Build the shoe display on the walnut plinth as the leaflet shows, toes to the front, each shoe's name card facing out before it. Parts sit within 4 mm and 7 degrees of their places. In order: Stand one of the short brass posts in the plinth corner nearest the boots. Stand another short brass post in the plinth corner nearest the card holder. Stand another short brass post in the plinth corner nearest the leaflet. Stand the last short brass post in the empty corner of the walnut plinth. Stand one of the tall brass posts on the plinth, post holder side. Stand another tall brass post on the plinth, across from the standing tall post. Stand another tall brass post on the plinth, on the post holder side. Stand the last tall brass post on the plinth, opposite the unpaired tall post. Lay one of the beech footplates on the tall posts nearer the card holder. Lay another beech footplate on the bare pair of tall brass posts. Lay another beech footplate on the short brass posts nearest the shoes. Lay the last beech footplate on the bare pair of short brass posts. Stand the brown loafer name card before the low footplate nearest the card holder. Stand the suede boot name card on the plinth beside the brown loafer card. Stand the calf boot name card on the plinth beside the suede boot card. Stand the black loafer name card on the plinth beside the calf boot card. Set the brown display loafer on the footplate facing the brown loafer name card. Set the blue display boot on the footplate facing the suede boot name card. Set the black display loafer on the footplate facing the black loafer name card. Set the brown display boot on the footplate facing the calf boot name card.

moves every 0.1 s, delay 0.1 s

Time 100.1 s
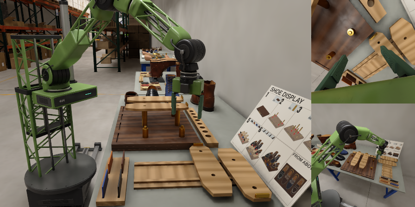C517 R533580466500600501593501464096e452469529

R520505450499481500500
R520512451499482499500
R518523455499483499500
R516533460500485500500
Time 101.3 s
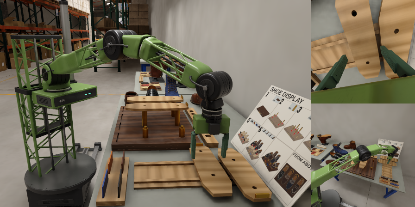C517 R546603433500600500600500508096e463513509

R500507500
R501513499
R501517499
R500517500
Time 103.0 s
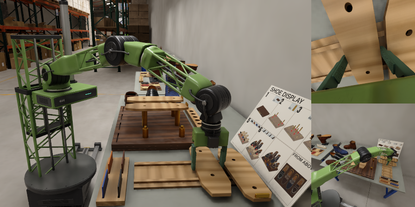C517 R546615433500600500600500508089e464519508

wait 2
R500494500
R500485501
R499470504500501500500
R497458508500503500500
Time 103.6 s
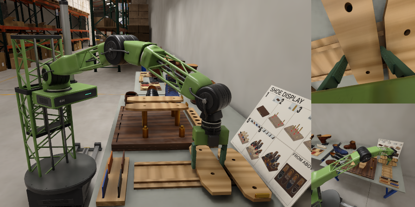C517 R546611433500600500600500508089e463515509

R494452517500505500500
R492454526500508500500
R490457533500510500500
R488460538500511500500
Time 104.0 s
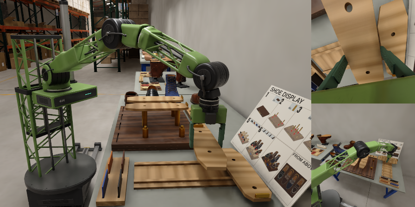C517 R543592442500600500600500498089e459492517

R486467542501512500500
R485474546501513501500
R484485549500514501500
R484493552500515500500
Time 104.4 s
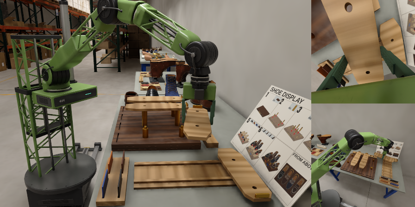C517 R537579460500600500598500479089e453469530

R483497553501516500500
R483499553501516500500
R483499553500515501500
R483498552500515501500
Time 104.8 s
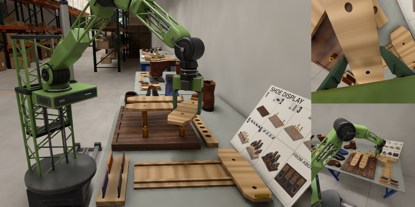C517 R529578483501600499590499457089e448453543

R483499552501515500500
R483499552501516500500
R483499553501516500500
R483499553501515501500
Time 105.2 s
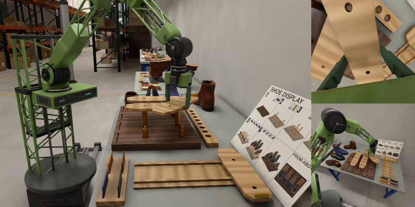C517 R522578506501600500577499437089e444442556

R483499552500515501500
R484500553500515500500
R483499553501515500500
R483499552501515500500
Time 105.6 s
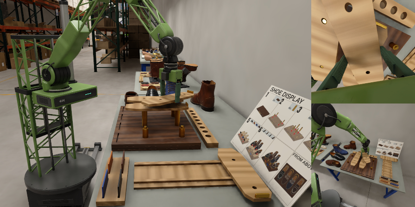C517 R513578531500600500558499419089e441433569

R483499552500516500500
R483499552500516501500
R483499553501515501500
R484500552501515500500
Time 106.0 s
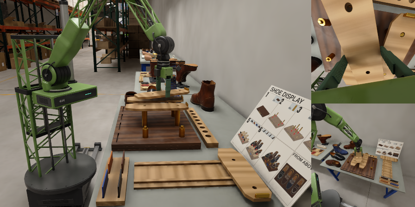C517 R507578551500600499540499408089e437426582

R483499553501515500500
R483501551500515500500
R485508547500514500500
R488518540501512500500
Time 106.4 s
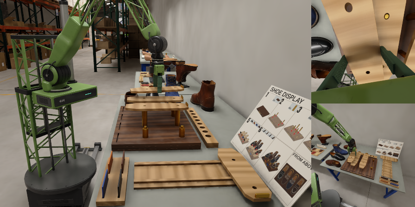C517 R499580576501600499516499401089e435422594

R492529527501508501500
R495535515500504501500
R498530506
R499519501
